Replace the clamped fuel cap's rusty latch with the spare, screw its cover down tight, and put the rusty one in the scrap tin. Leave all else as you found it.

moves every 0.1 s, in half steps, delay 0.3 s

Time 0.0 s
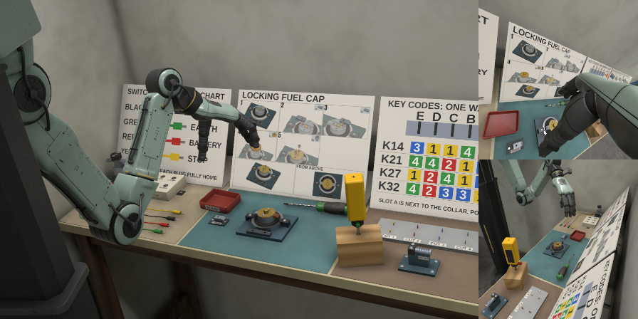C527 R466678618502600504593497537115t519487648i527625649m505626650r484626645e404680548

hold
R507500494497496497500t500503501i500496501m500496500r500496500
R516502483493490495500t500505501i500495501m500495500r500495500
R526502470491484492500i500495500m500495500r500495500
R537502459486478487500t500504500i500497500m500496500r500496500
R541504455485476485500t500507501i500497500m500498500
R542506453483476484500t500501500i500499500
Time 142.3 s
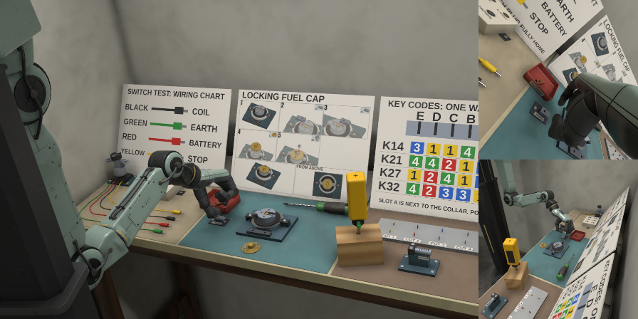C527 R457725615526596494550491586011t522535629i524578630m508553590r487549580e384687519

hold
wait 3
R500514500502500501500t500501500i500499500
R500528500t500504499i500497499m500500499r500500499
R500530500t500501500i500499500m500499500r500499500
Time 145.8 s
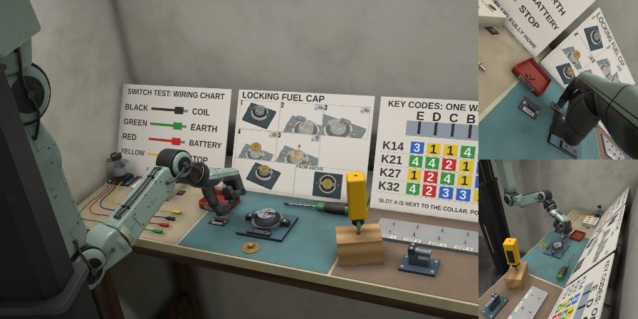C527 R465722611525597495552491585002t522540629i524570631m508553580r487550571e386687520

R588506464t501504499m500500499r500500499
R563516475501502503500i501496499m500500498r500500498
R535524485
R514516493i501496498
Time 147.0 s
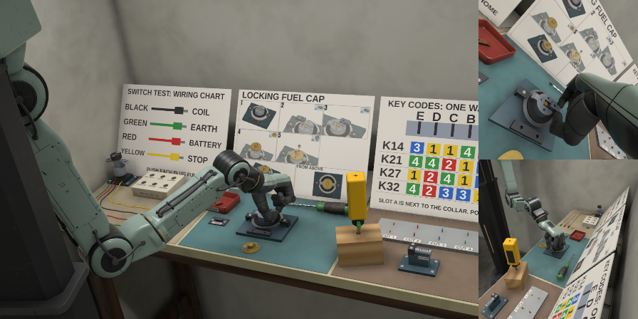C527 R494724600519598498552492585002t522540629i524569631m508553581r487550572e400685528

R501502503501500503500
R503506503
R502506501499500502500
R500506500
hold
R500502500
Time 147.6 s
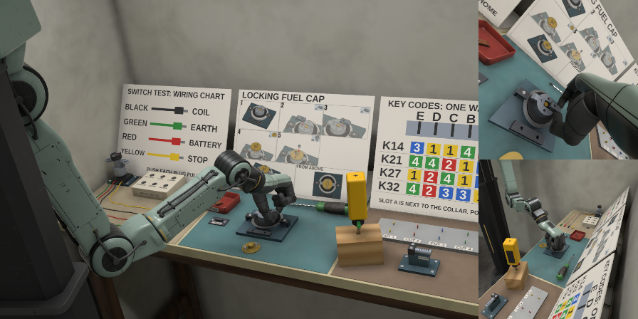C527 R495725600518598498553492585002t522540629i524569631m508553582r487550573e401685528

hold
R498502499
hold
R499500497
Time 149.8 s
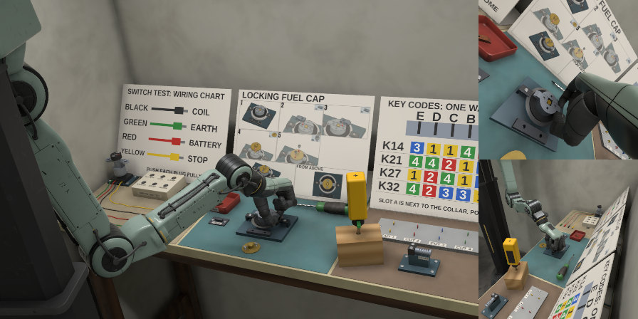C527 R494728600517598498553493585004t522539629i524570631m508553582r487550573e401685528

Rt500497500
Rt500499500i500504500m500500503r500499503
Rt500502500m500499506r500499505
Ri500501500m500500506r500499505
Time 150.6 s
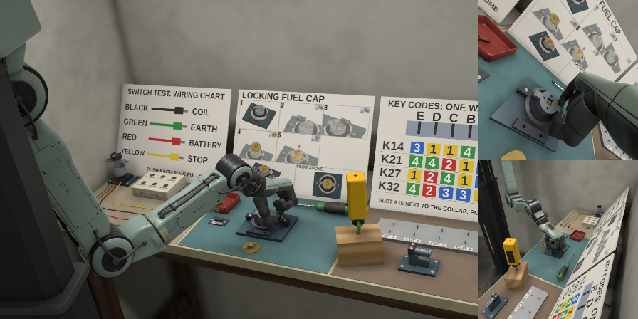C527 R495728600517598498553493585008t522537629i524576630m508552588r487549578e401685528

R500498500t500497500i500502500
R500492500
R500486500t500498500
R500480500
R499478502
R499476502
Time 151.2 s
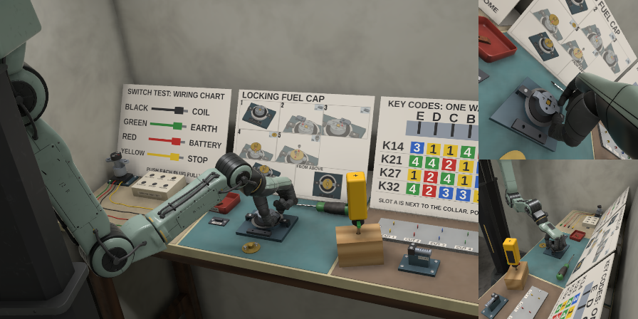C527 R494727600517598498553493585011t522535629i524578630m508552589r487548579e401685528

R495482496501496503500
R488494486500490504500
R479504478500482504500
R470504469503476508500
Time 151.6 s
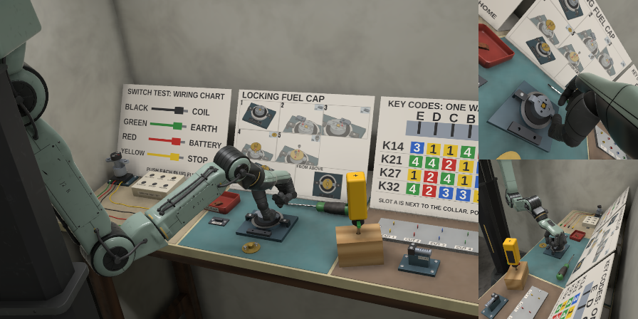C527 R494722600518598498552493585011t522535629i524578630m508552589r487548579e401685528

R463506464502472510500
R462508462502468510500
R462506462502468510500
R462506462502468510500
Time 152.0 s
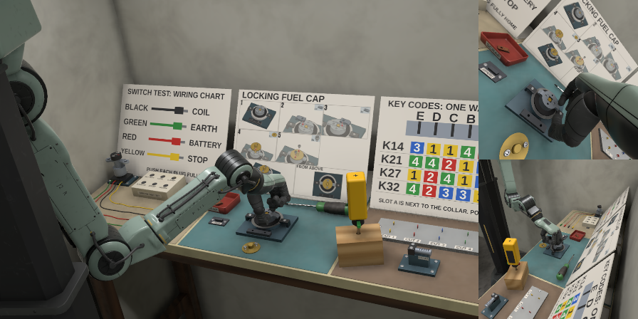C527 R489722595513599502539494592011t522535629i524578630m508552589r487548579e400685526

R461508464502470510500
R462510466502470510500
R472518473501476509500
R485530485499488506500
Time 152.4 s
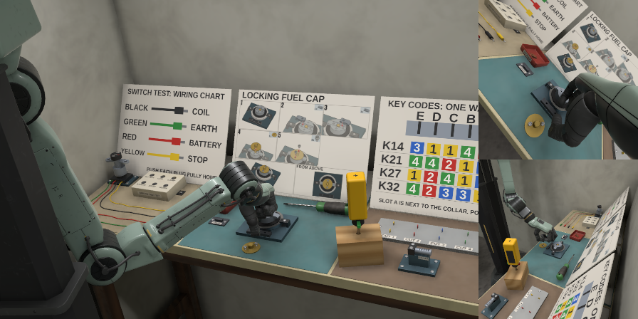C527 R480723587506600506516493598011t522535629i524578630m508552589r487548579e398686523

R493528495500496504500
hold
hold
hold
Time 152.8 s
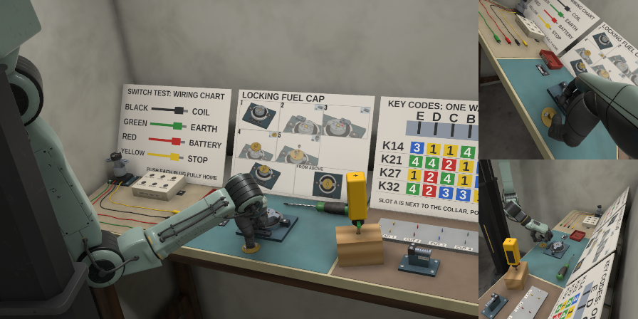C527 R475727582501600507503492600011t522535629i524578630m508552589r487548579e398686522

hold
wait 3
R501514498t500501500i500499500
R502526496498500499500t500504499i500497499m500500499r500500499
R499526497t500501500i500499500m499500500r500500501
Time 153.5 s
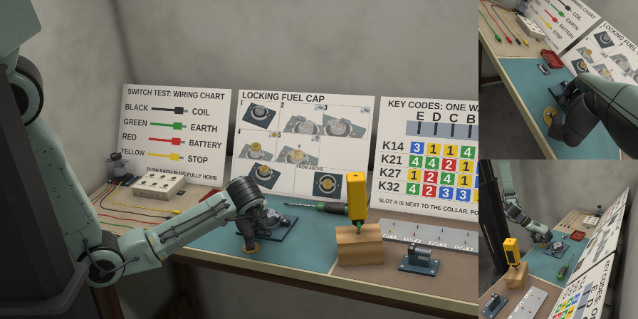C527 R475729582500600508503492600011t522535629i524578630m508552589r487548579e398686522

R498520499t500504499i500497499m500500498r500500499
R500510500t500499500i500500501m500500501r500500501
Rt500500499i500499500m500500501r500501500
Rt500498501i500502501r500500501
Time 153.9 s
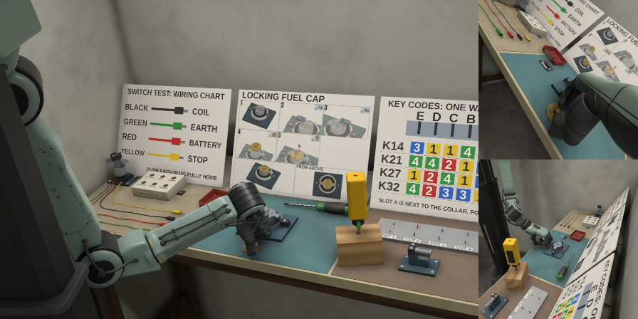C527 R475734581500600507502493600008t522537628i524576630m508552589r487548579e397686521

hold
Rt500501501i500499501
Rt500504500i500496500
Rt500505500i500495500
Ri500495500
Rt500499500i501495500
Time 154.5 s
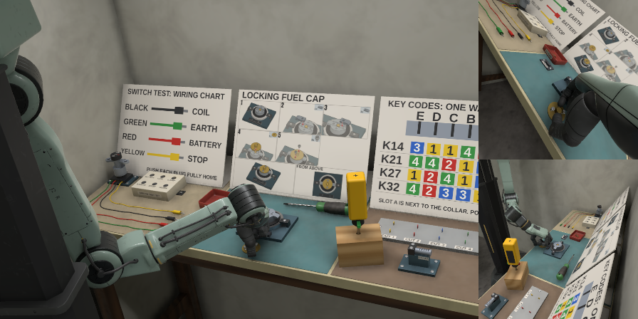C527 R475734581500600507502493600007t522537629i524575631m508552590r487548580e397686521

Rt500499499i500499499m500500499r500500499
Rt500501499i500498498m500500496r500500496
hold
Rt500504499i500497499m500500496r500500496
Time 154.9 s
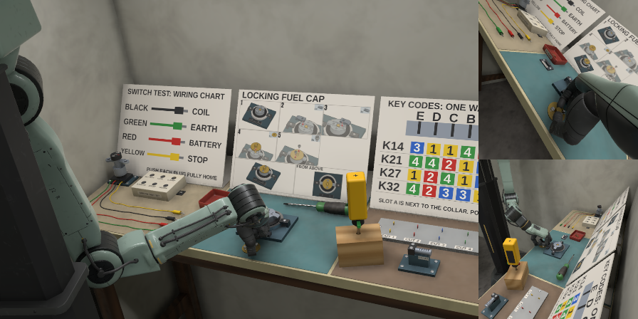C527 R475734581500600507502493600002t522540629i524570631m508552589r487548580e397686521

Rm500500496r500500497
Rm500500496r500500497
R500498500m500500496r500501497
R500490500r500501497
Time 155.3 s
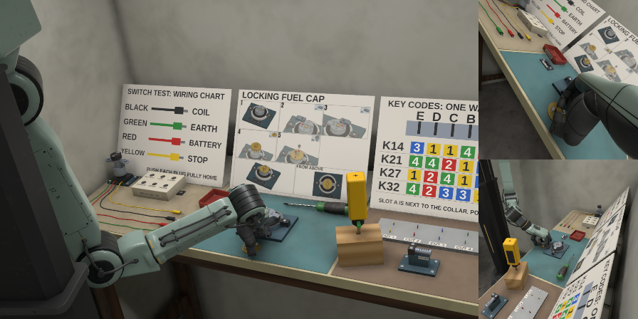C527 R475734581500600507502493600002t522540628i524570630m508552585r487548575e397686521

R501478503500496500500m500501498r500501498
R502468505500486500500
R505462509500476500500
R506456511499470502500
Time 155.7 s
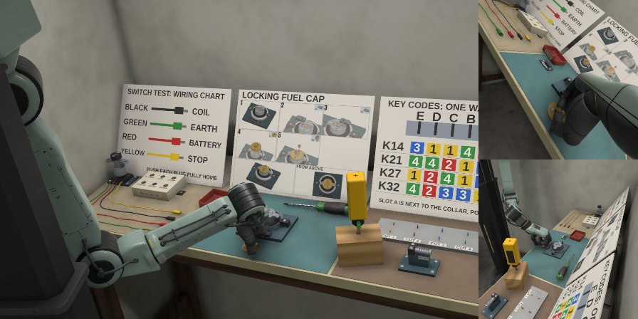C527 R475733581500600507502493600002t522541628i524570630m508552580r487549571e397686521

R509454515499468502500
R514464523500468500500
R518478534500466500500
R521488542499466502500
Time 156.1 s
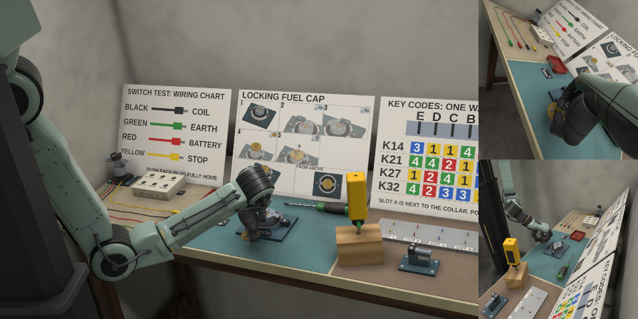C527 R476724583499600507484493598002t522541628i524570630m508553579r487550571e405685524

R523494547499466502500
R524496550500466500500
R522496549500468500500
R522496544500470500500
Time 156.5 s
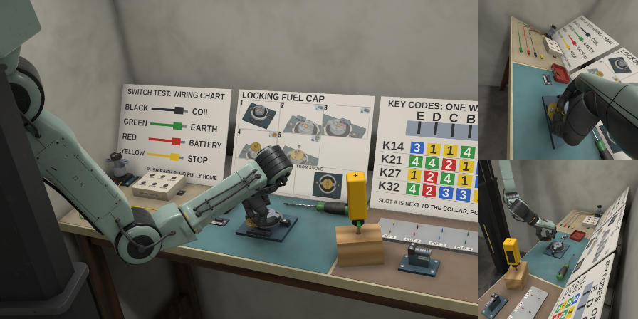C527 R480720591497600506459494591002t522541628i524570630m508553579r487550571e418680530

R521496542502472501500
R515506530502480501500
R508516517501488498500
R502512505
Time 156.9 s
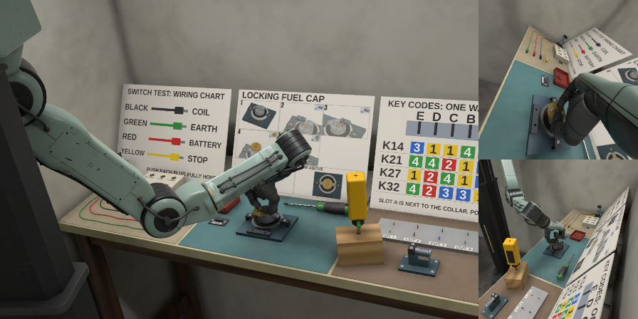C527 R485719602496600505438494578002t522541628i524570630m508553579r487550571e432672540

hold
hold
hold
hold
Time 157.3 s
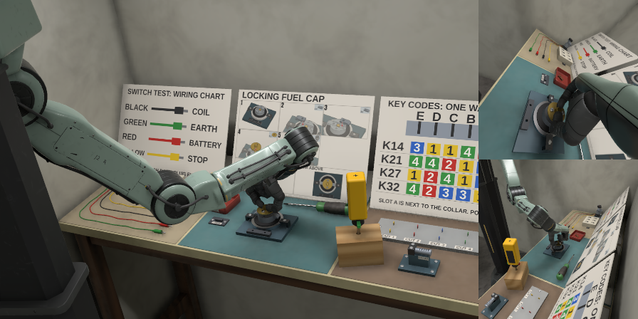C527 R486721605495600505432493573002t522541628i524570630m508553579r487550571e437667544

hold
hold
R500506500
R500512500499502502500
R500512500
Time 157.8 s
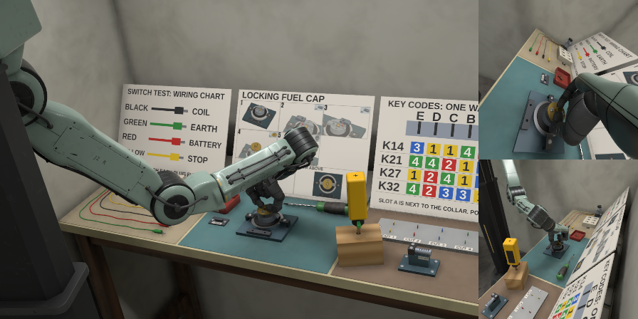C527 R486721605496600505432493573002t522541628i524570630m508553579r487550571e437667544

R500510500500500500500
hold
hold
hold
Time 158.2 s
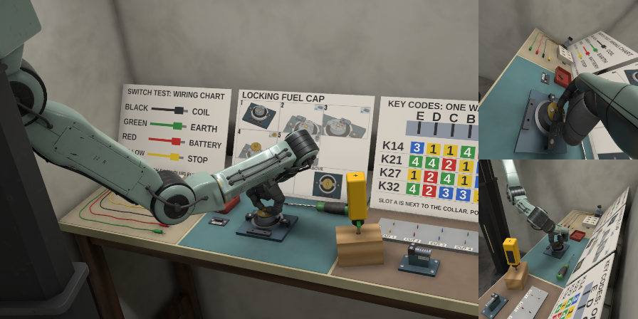C527 R486723605495600505433493574002t522541628i524570630m508553579r487550571e437667544

Rt500502499i500498499
Rt500499500i500499500
Ri500501500
R500500500t500499500
Rt500499500i500502500
hold
Rt500496500i499503500
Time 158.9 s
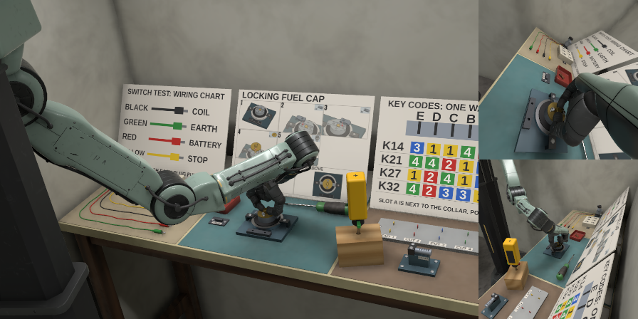C527 R486724605495600505432493573004t522539628i524570631m508553579r487550571e437667544

hold
Rt501496500i500502500
Rt500498500
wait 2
R500494500t500497501i499506500m500499504r500499504
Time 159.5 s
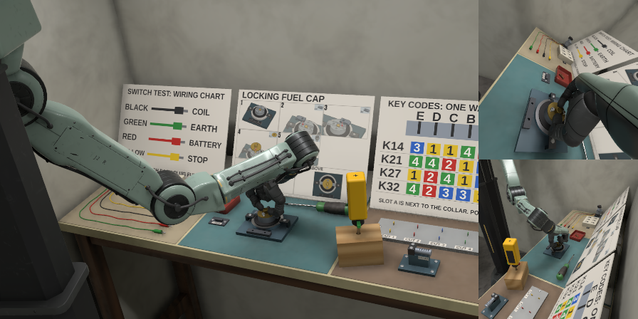C527 R486724605495600505432493573010t522535628i524574631m508553579r487550571e437667544

R500488500t500491503i498509500m500499507r500499506
R500482500t500490502i498511500m500500507r500499506
R500478500t500491500i499509500m500500505r500500504
R500476500t500497498m500500503r500500503
R501474498m500500502
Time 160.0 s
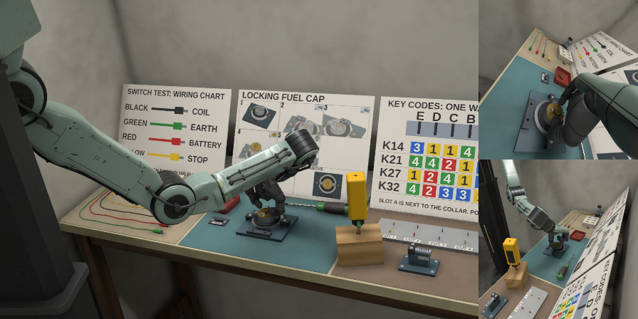C527 R486722605495600505432493573019t522529630i523581631m508552585r487549576e437667544

R504474491503504497500
R509474480506510492500m500500501
R514468467508516486500
R520460459511522481500
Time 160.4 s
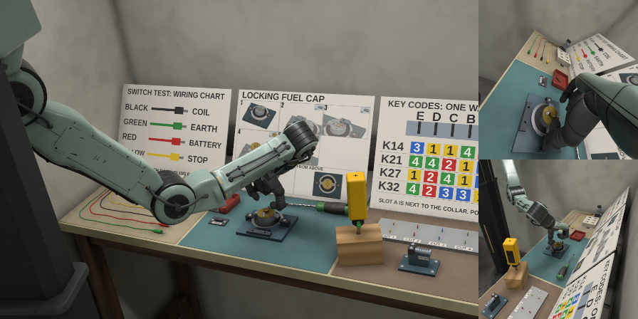C527 R487717605496600505433493574028t522524628i522588631m508552589r487548579e437667544

R523456456511522479500
R523456456513522480500
R523458456513524480500
R523460456511524479500
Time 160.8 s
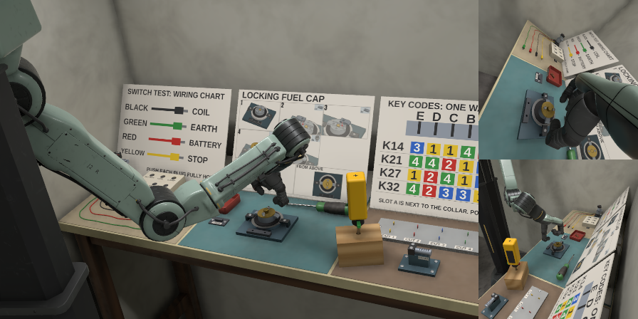C527 R491709597509599512443495582027t522524628i522588631m508552590r487548579e432673538

R523464458511522479500
R523472458513522480500
R523482456513522480500
R523492456511524479500
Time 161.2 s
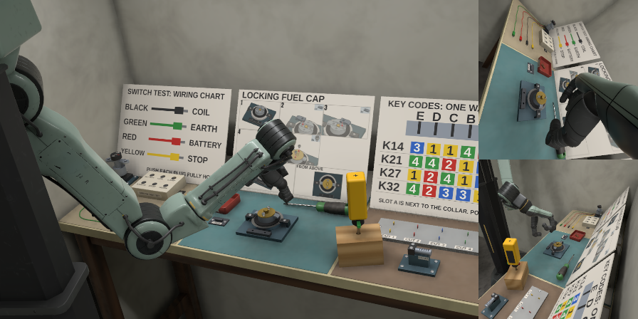C527 R497699588527594518457495590027t522524628i522588631m508552590r487548579e424678530

R523498456511524479500
R523498456512522477500
R527496453512522477500
R528494449511524479500
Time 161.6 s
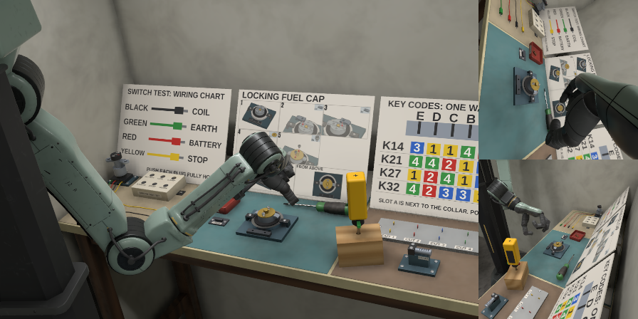C527 R502696580543588521470491595027t522524628i522588631m508552590r487548579e415682524

R528492449511524479500
R528492449512524477500
R530492450512524477500
R531494453511522479500
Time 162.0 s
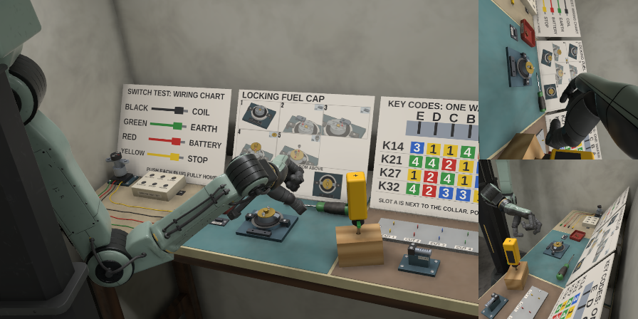C527 R510694568561576520488485598027t522524628i522588631m508552590r487548579e405685519

R533502464511522481500
R535510480511520481500
R527514492507516483500
R520514500505510489500
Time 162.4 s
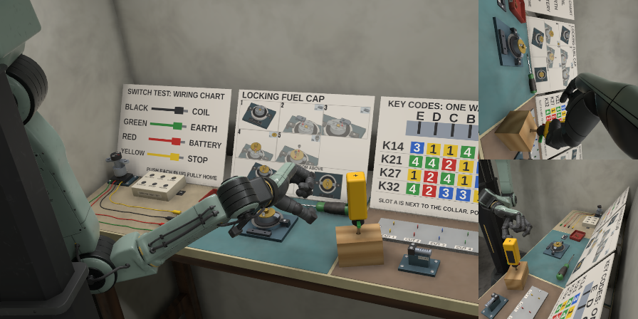C527 R518692557576564515501476597027t522524628i522588631m508552590r487548579e397686517

R510510502502506494500
hold
hold
hold
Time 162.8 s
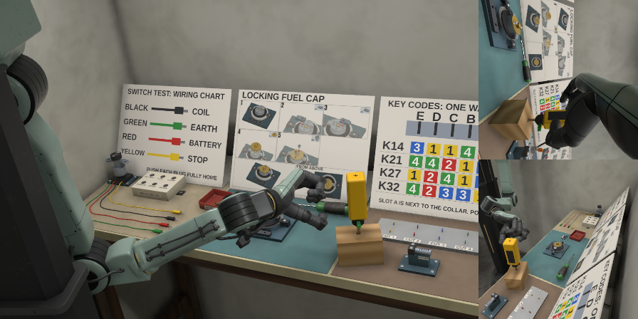C527 R524694555583556510509470595027t522524628i522588631m508552590r487548579e393686517

Rt500499502i500502502m500500501
Rt501494510i500509511m499501514r500499506
Rt500482518i501522518m498514537r499503531
Rt499471517i503528515m498547554r498526557
Rt500472508i505521506m498563543r496566556
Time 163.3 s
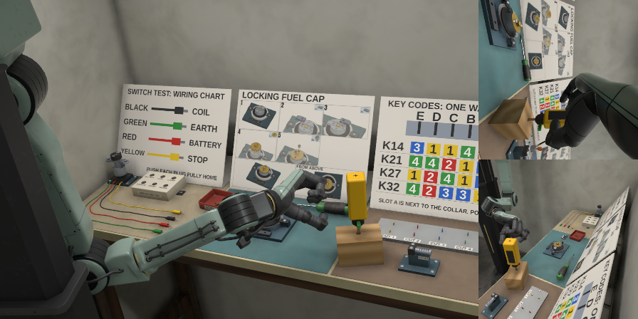C527 R524694555583555509509470595029t522523630i522590633m508552591r487548580e393687517

Rt498483501m499550519r498567532
Rt498493499i503505499m500526502r500543507
Rt498497499i501504499m500514499r501518498
Rr500510498
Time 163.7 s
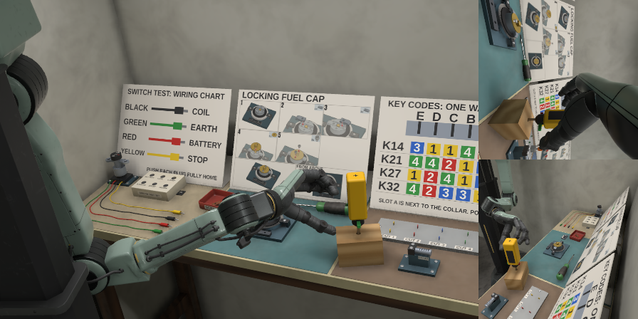C527 R524694555583555509509470595102t522492649i526621650m505605650r484593646e393687517

Rr500507499
R508504501t500503501i500494501m500493500r500496500
R521512502t500507501i500491501m500489500r500490500
R533520503500498500500t500510501i500489500m500487500r500488500
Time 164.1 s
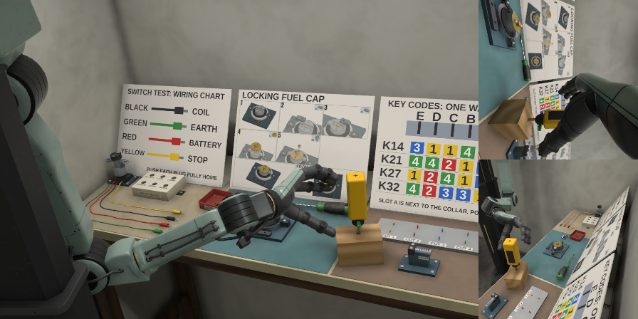C527 R524694555583555509509470595115t520487648i527625649m505625650r484624645e393687517

R541524505t500511500i500490500m500489500r500490500
R543526506t500510500i500490500m500490500r500490500
R539524506t500510500i500490500m500490500r500489500
R533522503t500511500i500490500m500489500r500489500
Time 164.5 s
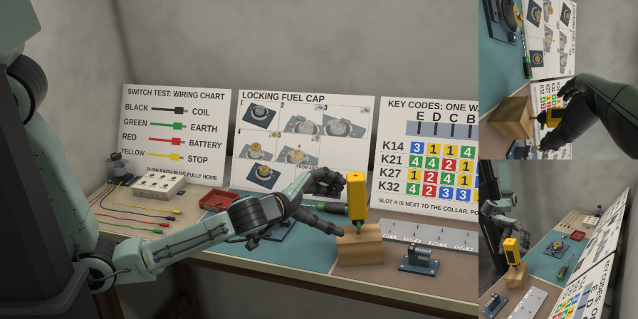C527 R528697556583555510509470595101t520494649i527615650m505615649r484615645e396686517

R527518503t500511500i500490500m500489500r500489500
R519512502t500511500i500489500m500490500r500494500
Rt500510500i500495500m500495500r500503500
Rt500503500i500496500m500497500
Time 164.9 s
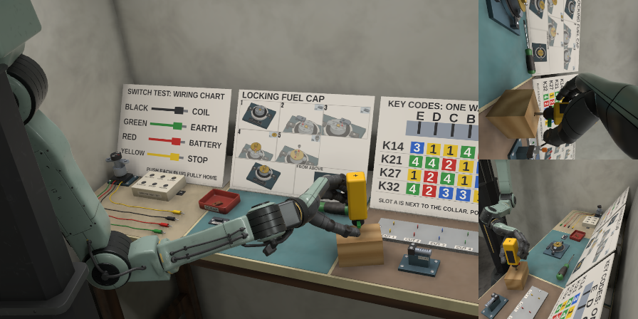C527 R538703557583555510508470595071t520509649i527600650m505599650r484600645e404685518

Ri500499500m500501500r500499500
Rt500505499i500497499m500498499r500499500
Rt500510499i500495499m500497499r500498500
Rr500498500
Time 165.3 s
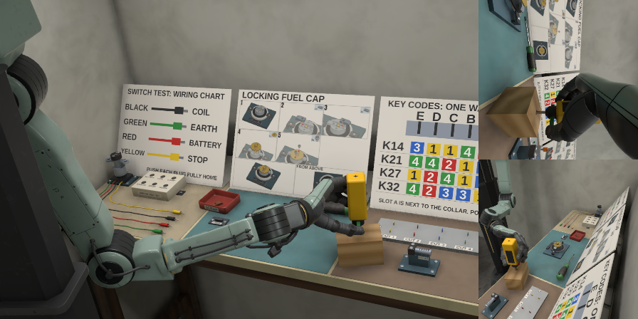C527 R539704557583555510508470595057t520517649i527592650m505593650r484600645e407684518

Rt500511499i500494500m500493499
Rt500510499i500494500m500492499r500497500
Rt500496501i500504501m500501501r500494500
Rt500495501i500507501
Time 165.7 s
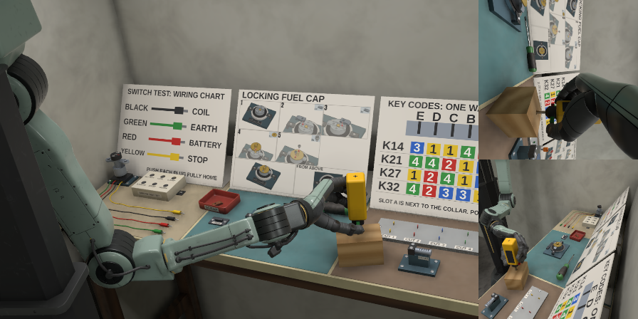C527 R539704557583555510508471595048t520523648i527588649m505592649r484598645e407684518

Rt500495501i501507501
Rt500498500
Ri500499500r500498500
R500498500499500502500t500499500i500500499m500502500r500500499
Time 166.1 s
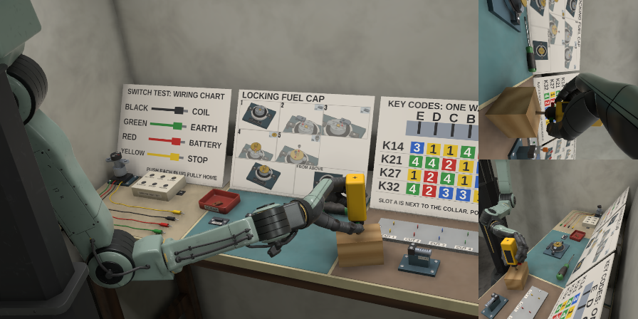C527 R539704557583555510508470595050t520522649i527591650m505591650r484593646e407684518

R499492502495498507500t500497500i500502500m500504500r500502500
R499484502490498509500i500503500r500503500
R499480502489498510500
R498480504487498514500
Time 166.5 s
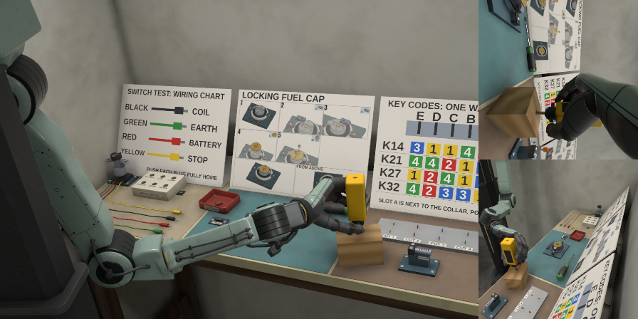C527 R539704557582556510508471595052t520520649i527592650m505592650r484593645e407684518

R498480504487498514500
R499480502487500514500
R499480502487500514500
R499478502487498514500
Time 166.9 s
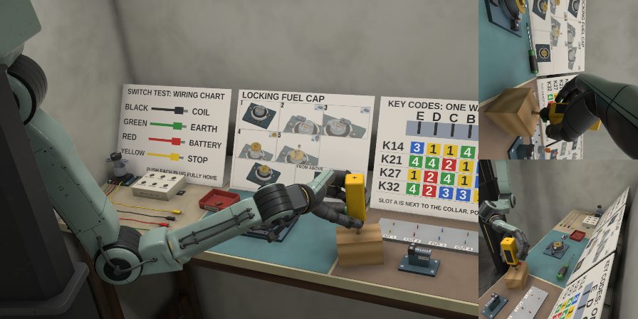C527 R539700558577564505509481598057t519518649i527594650m505595650r484595645e411683519

R499480502487498514500
R500482504488498512500
R500484504489498510500
R499488502492498509500
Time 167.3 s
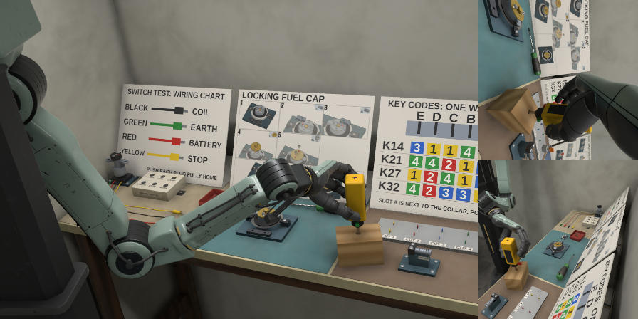C527 R538696558570572499509492599058t519518649i527594650m505595650r484595645e417681520

R498494499
R500498500499500502500
hold
hold
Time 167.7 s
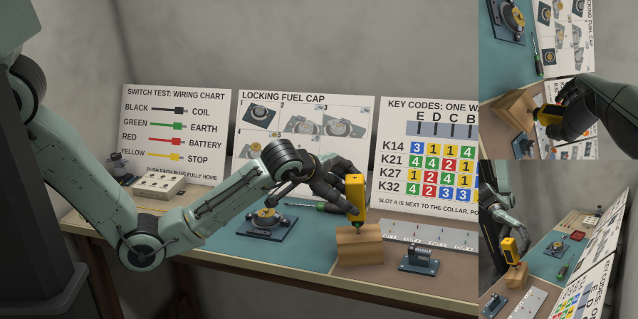C527 R538693558564576495508500600058t519518649i527594650m505595650r484595645e423679521

R499500502500508500500t500504500i500497500m500497500r500498500
R499500502500514500500t500507500i500494500m500494500r500494500
R498498504500514500500t500510500i500491500m500491500r500491500
R500498504500512500500t500511500i500490500m500490500r500489500
Rt500498500i500489500m500489500r500489500
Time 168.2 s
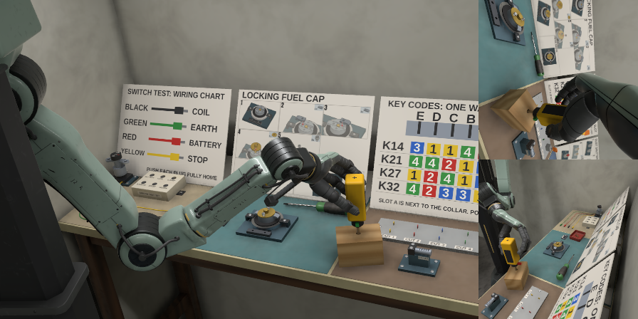C527 R538693558564577493511500599056t519519649i527594650m505594650r484595645e423679522

R500500500t500504499i500496499m500499499r500495500
Rt502520495i500492497m500498498
Rt503536490i499488496m500497498r500496499
Rt503537488i499483495m501493498r500494498
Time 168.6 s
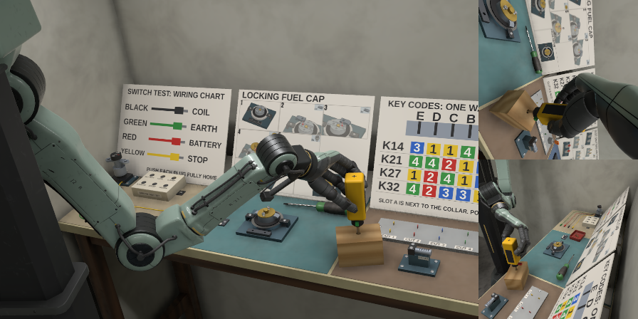C527 R538693559563577488519500598039t519525649i527583651m505583650r484583646e422679523

Ri499480494m501491497
Rm501490497r501493498
Rt502534489
hold
